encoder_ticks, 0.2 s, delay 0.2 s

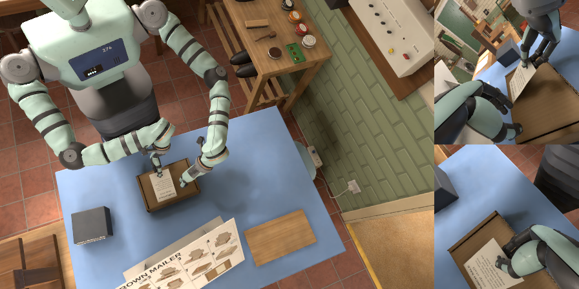R joints 74 16 -68 86 104 -139 -43, 489 -22 975, 79 -29 -54, -60 -16 -79, 0, tips 14 35 103, 17 44 104, 3 40 104. L joints 70 34 -53 65 120 -79 -27, 567 63 987, 0 -3 -100, -11 99 -3, 26, tips 13 -20 104, 18 -58 105, 3 -58 105. Torso joints 307. Base. Camera 786 -56 2031, -25 26 -93, 55 83 8
2894,2228,1271,3024,3233,468,1554,0,14,35,103,17,44,104,3,40,104,2839,2432,1447,2783,3413,1147,1741,26,13,-20,104,18,-58,105,3,-58,105,307,0,0,2048

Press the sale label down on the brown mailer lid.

2867,2217,1264,3019,3192,488,1542,0,12,47,98,17,39,101,4,35,101,2872,2285,1442,2656,3427,1101,1628,26,13,-21,104,18,-59,105,3,-58,105,307,0,0,2048
